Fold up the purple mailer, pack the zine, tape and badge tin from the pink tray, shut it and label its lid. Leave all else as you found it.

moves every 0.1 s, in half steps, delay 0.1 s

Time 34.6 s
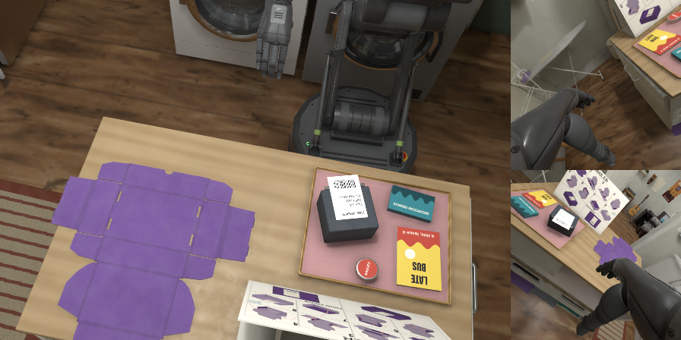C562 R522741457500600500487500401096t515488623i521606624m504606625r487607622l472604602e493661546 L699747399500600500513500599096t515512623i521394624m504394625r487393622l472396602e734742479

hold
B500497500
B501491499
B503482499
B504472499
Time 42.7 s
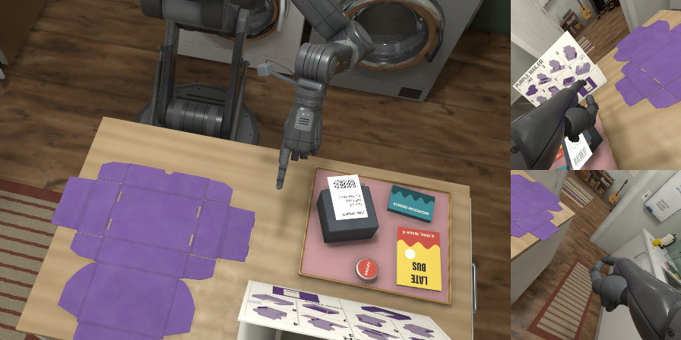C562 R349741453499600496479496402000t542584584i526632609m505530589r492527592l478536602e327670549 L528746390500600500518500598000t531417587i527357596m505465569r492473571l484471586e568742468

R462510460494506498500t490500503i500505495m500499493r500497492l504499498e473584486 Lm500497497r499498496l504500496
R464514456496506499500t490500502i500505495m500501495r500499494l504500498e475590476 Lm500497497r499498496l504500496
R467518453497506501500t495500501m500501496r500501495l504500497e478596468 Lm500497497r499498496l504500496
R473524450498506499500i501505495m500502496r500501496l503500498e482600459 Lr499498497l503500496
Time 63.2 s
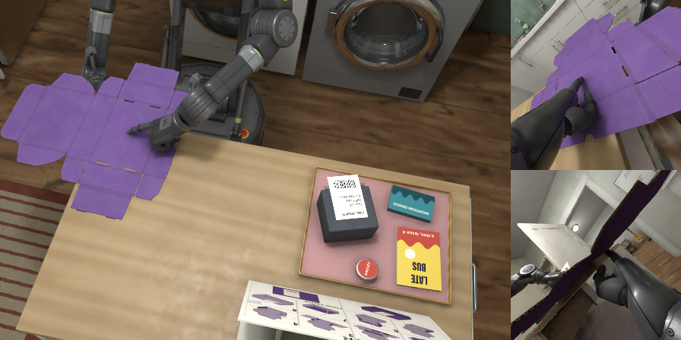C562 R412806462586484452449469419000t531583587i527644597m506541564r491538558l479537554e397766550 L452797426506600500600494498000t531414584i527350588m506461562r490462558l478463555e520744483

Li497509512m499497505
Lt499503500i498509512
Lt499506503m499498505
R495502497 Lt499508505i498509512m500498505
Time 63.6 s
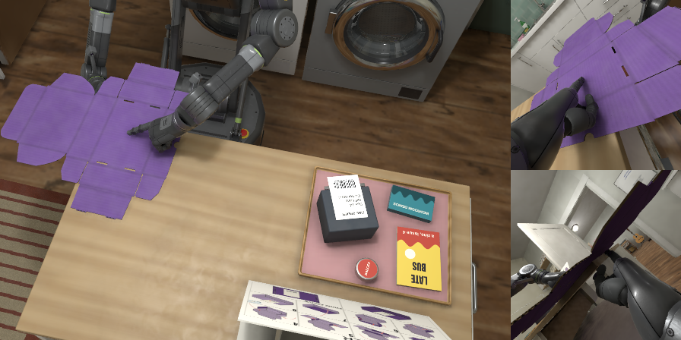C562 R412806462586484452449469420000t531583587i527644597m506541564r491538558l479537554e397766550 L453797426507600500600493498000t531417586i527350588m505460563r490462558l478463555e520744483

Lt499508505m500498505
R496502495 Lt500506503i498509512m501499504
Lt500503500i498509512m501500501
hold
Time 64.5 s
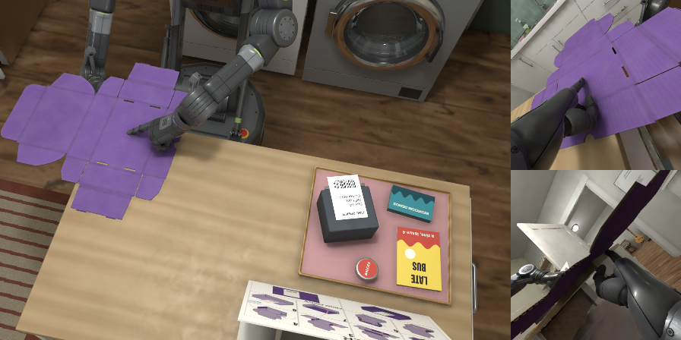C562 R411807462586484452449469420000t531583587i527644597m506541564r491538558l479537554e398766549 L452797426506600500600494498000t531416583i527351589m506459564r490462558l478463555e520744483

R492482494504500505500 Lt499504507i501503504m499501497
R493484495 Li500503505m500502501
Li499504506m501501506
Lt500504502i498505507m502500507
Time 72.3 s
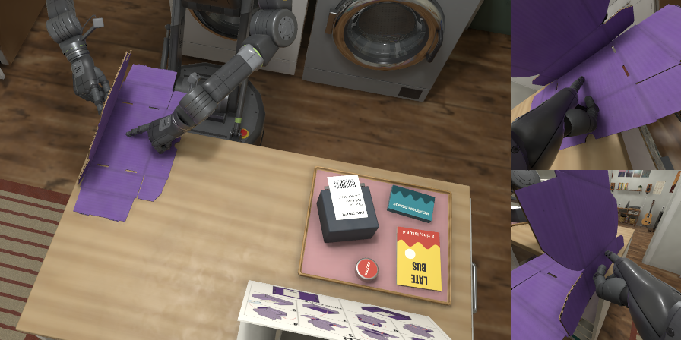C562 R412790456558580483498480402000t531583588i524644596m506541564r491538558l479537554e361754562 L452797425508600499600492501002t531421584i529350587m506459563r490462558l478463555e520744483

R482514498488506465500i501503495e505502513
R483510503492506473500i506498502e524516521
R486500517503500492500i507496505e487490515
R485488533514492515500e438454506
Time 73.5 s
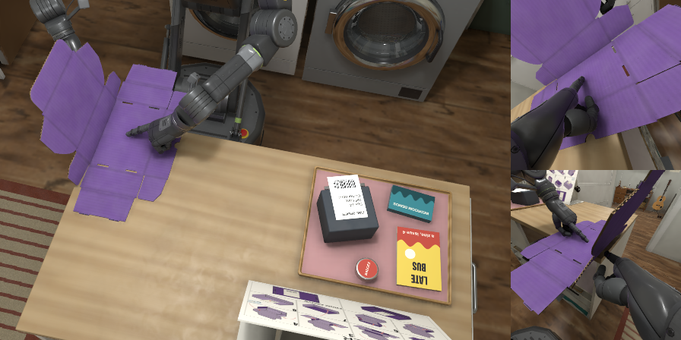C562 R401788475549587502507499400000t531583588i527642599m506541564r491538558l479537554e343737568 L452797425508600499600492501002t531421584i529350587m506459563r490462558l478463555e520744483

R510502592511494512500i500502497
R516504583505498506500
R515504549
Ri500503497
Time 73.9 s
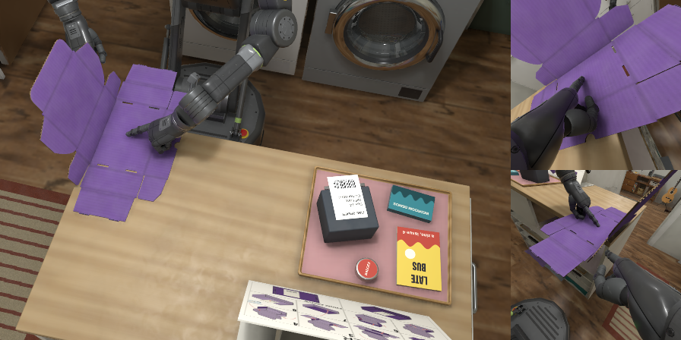C562 R402788493539591511511507401000t531583588i527644597m506541564r491538558l479537554e339729577 L452797425508600499600492501002t530421584i529350587m506459563r490462558l478463555e520744483

hold
Ri500501498
R499500497i500498502
hold
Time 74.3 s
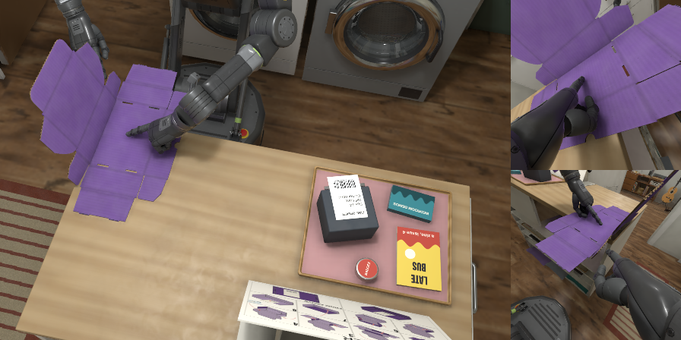C562 R403788495539591511511508401000t531583588i527645595m506541564r491538558l479537554e339729579 L452797425508600499600492501002t530421584i529350587m506459563r490462558l478463555e520744483

R507502497i500498502
R527510496500506500500
R546514497499512504500
R557508498497518515500
R559498495496522524500
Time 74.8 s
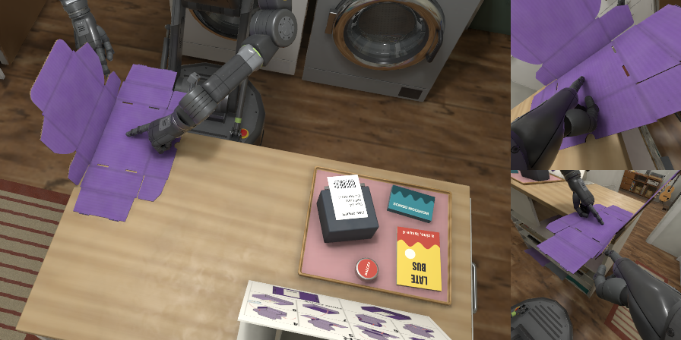C562 R407790495539592509507507401000t531583588i527643597m506541564r491538558l479537554e344735580 L452797425508600499600492501002t530421584i529350587m506459563r490462558l478463555e520744483

R561494489497526529500
R560494483498530528500i501499502
R559492475500532522500i502498503
R558494469503534517500i504498503
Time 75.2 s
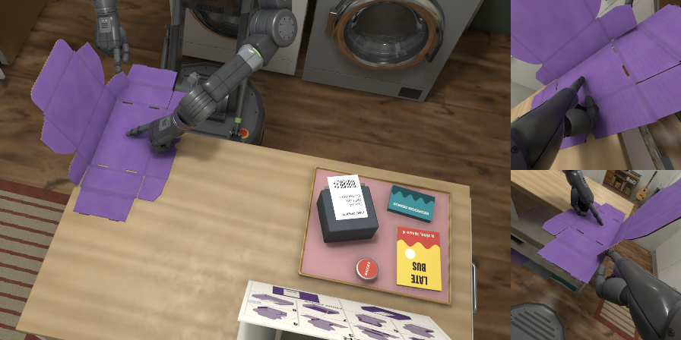C562 R418790494523597502488505401000t531583588i525643597m506541564r491538558l479537554e364753580 L452797425508600499600492501002t530421584i529350587m506459563r490462558l478463555e519744483

R556494464504536515500i505500501
R551494457507536512500i505502497
R545492448507532507500i503504495
R536492440509530504500i500504495
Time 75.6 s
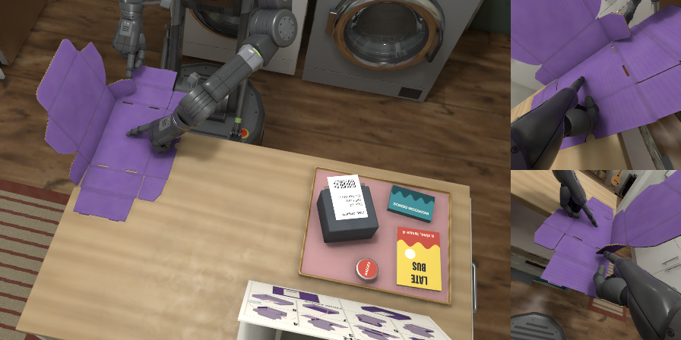C562 R429788487514599499462504408000t531583588i529641600m506541564r491538558l479537554e388765571 L452797425508600499600492501002t530421584i529350587m506459563r490462558l478463555e519744483

R525492435512532501500i497504495
R512492433511532498500i495504494e563500422
R495496433508532496500i494504494e543494430
R479502439505530496500
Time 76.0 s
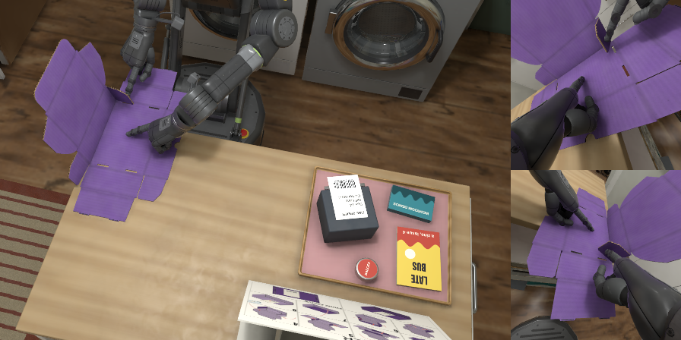C562 R435787475513599503442510419000t531583588i526645595m506541564r491538558l479537554e405768556 L452797425508600499600492501002t530421584i529350587m506459563r490462558l478463555e519744483

R461510451504526498500i499499500
R455512467501518498500i504496505
R468510483500510500500i508492509
Ri510494507
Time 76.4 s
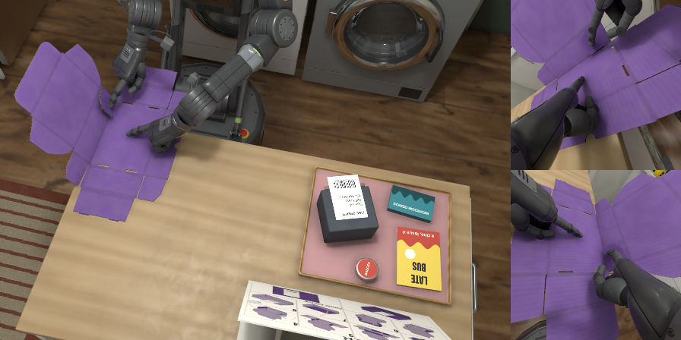C562 R429788465516599503429514431000t531583588i524645594m506541564r491538558l479537554e409767548 L452797425508600499600492501002t530422584i529350587m506459563r490462558l478463555e519744483

Ri507495505
R498500499i502497504
Ri494500501
Ri490505496
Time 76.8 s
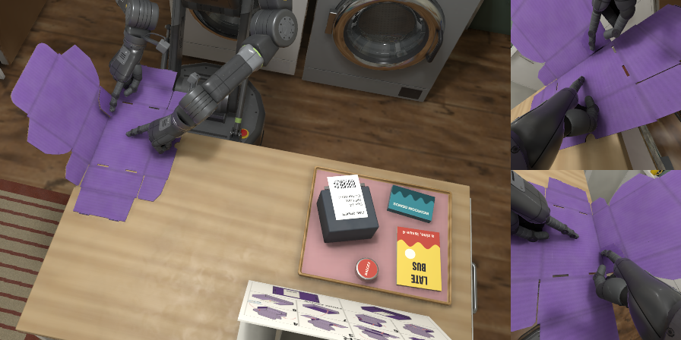C562 R427788465515599503428513432000t531583588i534638602m506541564r491538558l479537554e408767548 L452797425508600499600492501002t530421584i529350587m506459563r490462558l478463555e519744483

Ri490509490e472498488
Ri490507491e437494471
Ri491504494e415486458
Ri496504494e412478452
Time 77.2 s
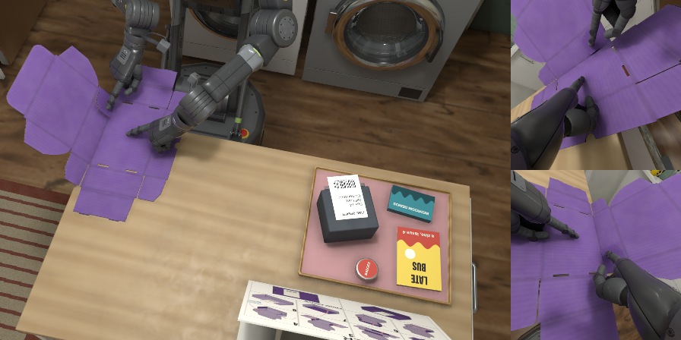C562 R428789465515599503428513432000t531583588i523645595m506541564r491538558l479537554e403766545 L452797425508600499600492501002t530421584i529350587m506459563r490462558l478463555e519744483

Ri504503495e417470451
Ri511503496e424466448
Ri511502496e428460446
R499500497i511502495e434456445
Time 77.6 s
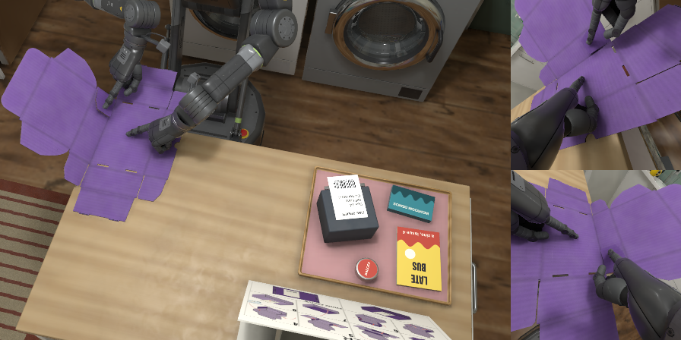C562 R427788465515599502428513432000t531583588i524648590m506541564r491538558l479537554e386761535 L452797425508600499600492501002t530422584i529350587m506459563r490462558l478463555e519744483

Ri509501497e439450444
Ri503502496e445446446
Ri495502498e451442444
Ri489500501e457438446
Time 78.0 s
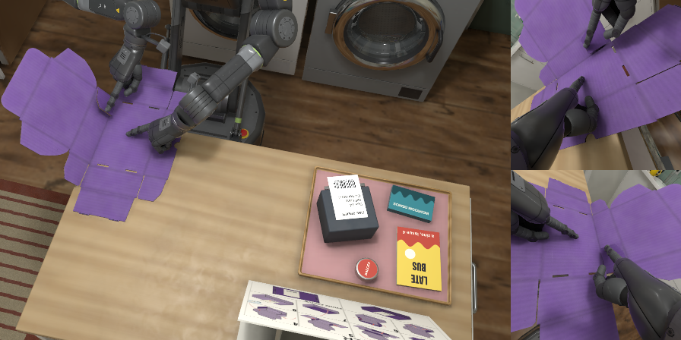C562 R428789465515599502428513432000t531583588i536649588m506541564r491538558l479537554e374751524 L452797425508600499600492501002t530422584i529350587m506459563r490462558l478463555e519744483

Ri489498503e462436445
Ri489497505e470432445
R508486503505492496500i491498502e479436449
R523464509511480495500i496501498e488450460
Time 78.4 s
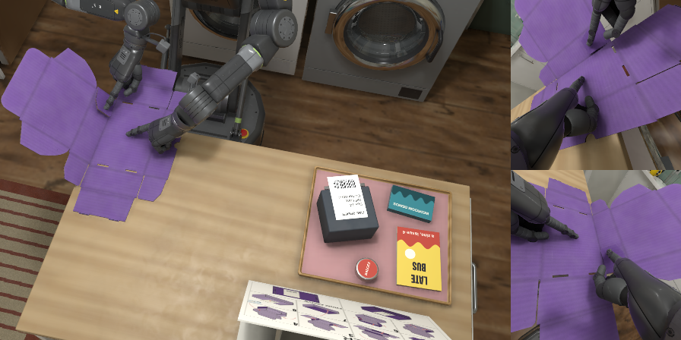C562 R427789465515599502428513432000t531583588i523647593m506541564r491538558l479537554e366738513 L452797425508600499600492501002t530422584i529350587m506459563r490462558l478463555e519744483

R534450514515472493500i504501499e498466472 L509512508
R539446514515470493500i509498503 L508484510
R529460510511478495500i507497504 L518458510503500488500t501493499i497509512m499501501
R513480506 L535442509506494499500t501493499i489509512
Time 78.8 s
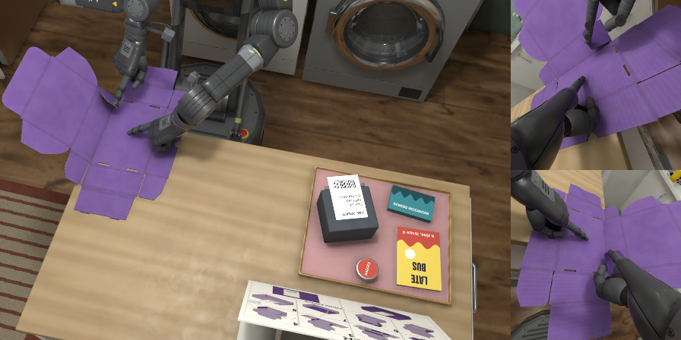C562 R433780467518598513441521422000t531583588i524647593m506541564r491538558l479537554e365730506 L453796426510599500599490500003t530423586i533352590m506459563r490462558l478463555e520744482

R497486493509490497500i500498502 L540450513509488511500i489507507
R492486487512488496500 L526474515510490514500t500499502i497500500
R493490488 L510492510506494509500i502497496
L501498503i503495495
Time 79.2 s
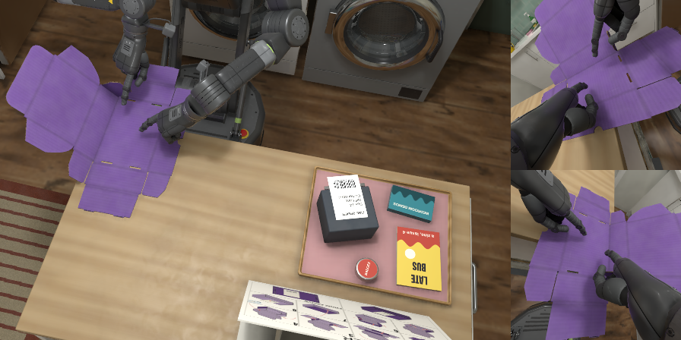C562 R434776467518596521448528419000t531583588i527643597m506541564r491538558l479537554e364727505 L459787428504600506600495506000t531416586i523362602m505460564r490462558l478463555e528745484

Li503497497
hold
R497494498503496499500 L504496505502498504500
R490488486511488498500 L508494513505492513500
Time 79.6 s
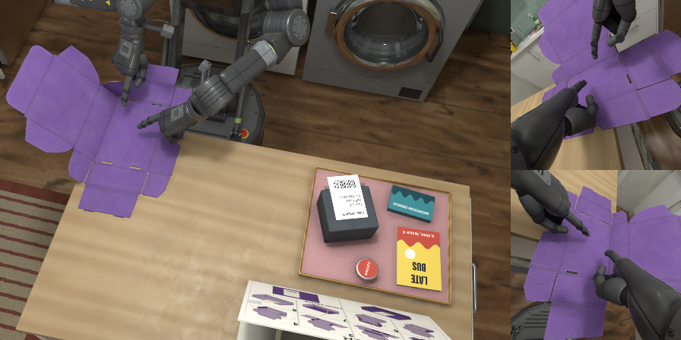C562 R434776466518596522449529419000t531583588i527643597m506541564r491538558l479537554e364727505 L459787429503600507600496507000t531417587i527356597m505460564r490462558l478463555e528745485

R485482475518482495500 L512494518510486521500
R483482472519480494500 L513494521512484525500
R483480472520478492500 L513496521514484526500
R481478468523474491500 L512500525515482527500
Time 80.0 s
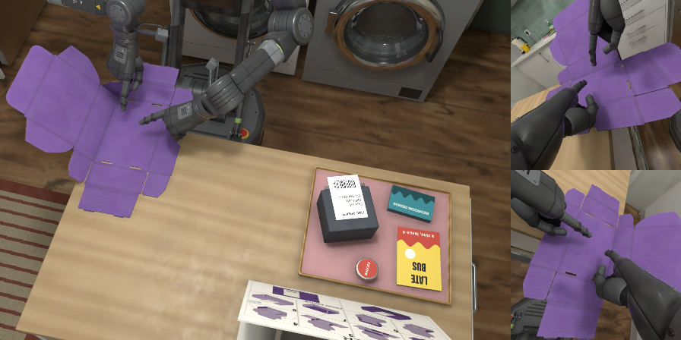C562 R431774462518592534459538417000t531583588i527643597m506541564r491538558l479537554e363724503 L460786432490599512599508515000t531417587i527356597m505460564r490462558l478463555e532748489

R478480465526472491500 L512502528517480528500
R477484463527472492500 L514502529516480530500
R481504468523474494500 L514504529516480530500
R486538474518480495500 L513506531518478530500
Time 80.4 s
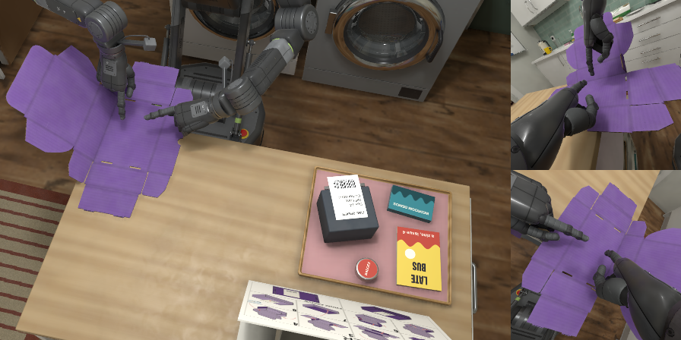C562 R427770456515584553477555420000t531583588i527643597m506541564r491538558l479537554e363719500 L462786437469593520592525529000t531417587i527356597m505460564r490462558l478463555e537754499

R491556484512486496500 L511506530518478530500
R495546494 L510506531517480528500
R497528501 L510506531517480528500
R499520502 L510506531517480528500
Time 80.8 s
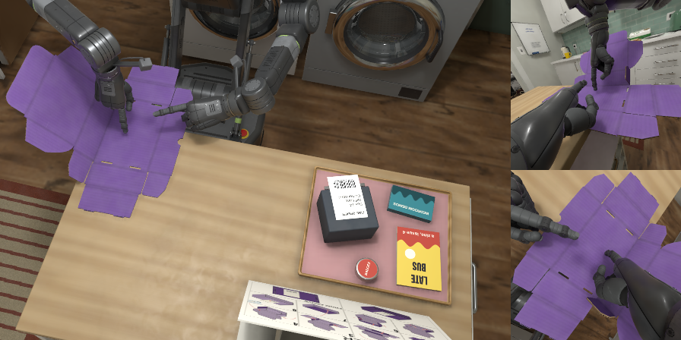C562 R425778452511577563487564424000t531583588i527643597m506541564r491538558l479537554e368721498 L464787443447581524580538546000t531417587i527356597m505460564r490462558l478463555e539759511

R499518502 L510506531517480528500
R501522503i501501499 L510508531516480530500
R499524504i502503497 L510510528516478530500
Ri504504496 L508510527518478530500
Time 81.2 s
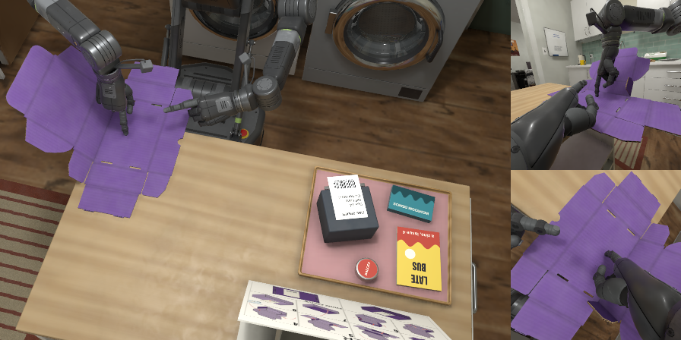C562 R425780452511579560487561422000t531583588i525642598m506541564r491538558l479537554e368722499 L465788449428565524563547562000t531417587i527356597m505460564r490462558l478463555e538763523

R496520502i506505494 L508510527518480530500
Ri508505493 L506512526518480530500
Ri507503495 L506514526517480528500e490506554
Ri506503495 L507514529517480528500e505500549
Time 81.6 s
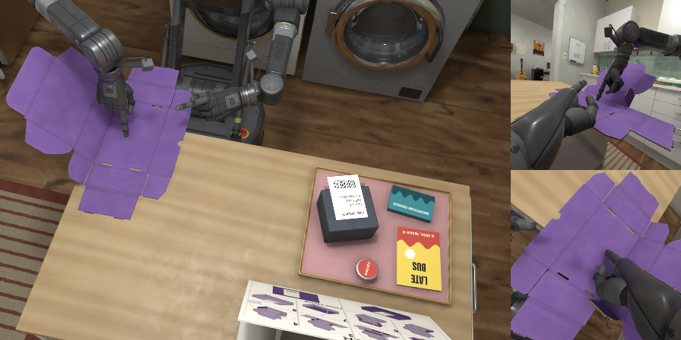C562 R425782452511581558487559420000t531583588i528646594m506541564r491538558l479537554e368723500 L466789455413546518542550576000t531417587i527356597m505460564r490462558l478463555e534766536

Ri504503494 L509516530517480528500e512496547
Ri501504494 L507516529518480530500e504496544
Ri498504494 L505518528518480530500e498498542
Ri495504494 L504522529518478530500e482500544
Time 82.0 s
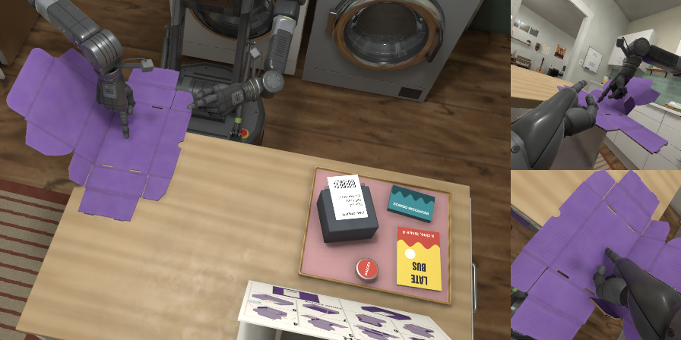C562 R425782452511580558486559421000t531583588i530648592m506541564r491538558l479537554e368723500 L468791461404526509521547586000t531417587i527356597m505460564r490462558l478463555e535765546

Ri494502497 L501532530517480528500
Ri493498503 L499546530515480527500
Ri494495508 L488564521513484521500
Ri496491512 L473584508507492512500
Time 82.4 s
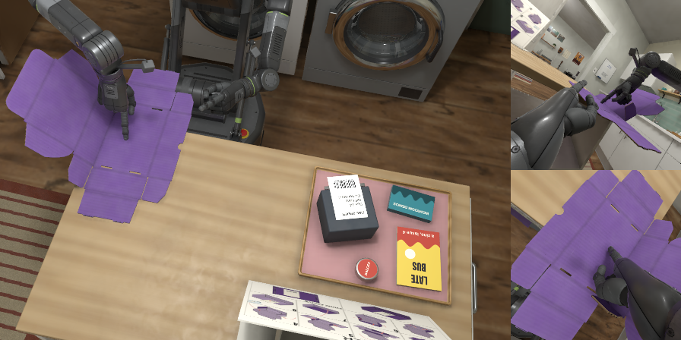C562 R426782452511580559488560421000t531583588i526651586m506541564r491538558l479537554e368723499 L469797467400505497499538592000t531417587i527356597m505460564r490462558l478463555e528766553

Ri498491512 L450572488
Ri499491512 L423534471
Ri501490512 L422502469e467502463
R494512508i502490512 L454494483e490500483
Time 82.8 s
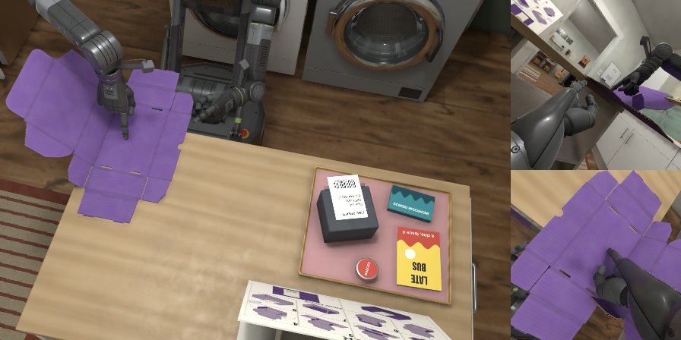C562 R425782451511580558488559420000t531583588i526648591m506541564r491538558l479537554e368723499 L459810466400499493493536593000t531417587i527356597m505460564r490462558l478463555e516768543

Ri502490512
Ri500490512
Ri498490511
Ri496492510
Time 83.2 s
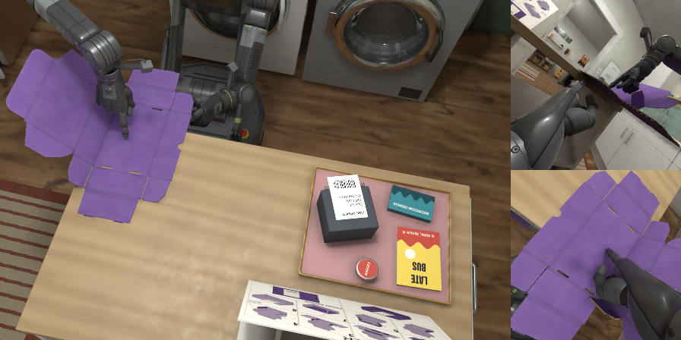C562 R425782451511581558487559420000t531583588i529647593m506541564r491538558l479537554e368723499 L453809464400500493494536593000t531417587i527356597m505460564r490462558l478463555e515768541

Ri495493509
Ri493492509 L499500497
Ri493496505 L501502496
Ri494499501
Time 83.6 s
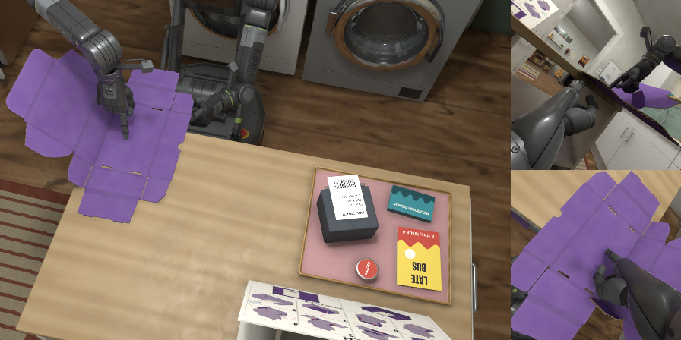C562 R425782451511581558487559420000t531583588i527646593m506541564r491538558l479537554e368723499 L453809464400500493494536593000t531417587i527356597m505460564r490462558l478463555e515768541

Ri496503495 L500500500
Ri498504494
Ri500504494
Ri501504494
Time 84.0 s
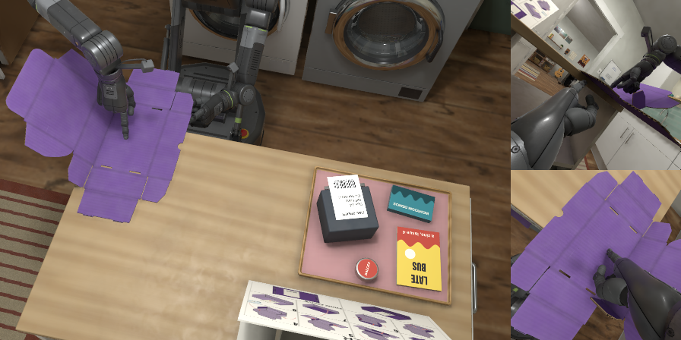C562 R425782451511581558488559420000t531583588i525649590m506541564r491538558l479537554e368723499 L454809463400500493494536593000t531417587i527356597m505460564r490462558l478463555e514768541

R494514501i502501498
R496516499i502498503
R496520499i502496506
R496522502i502495507
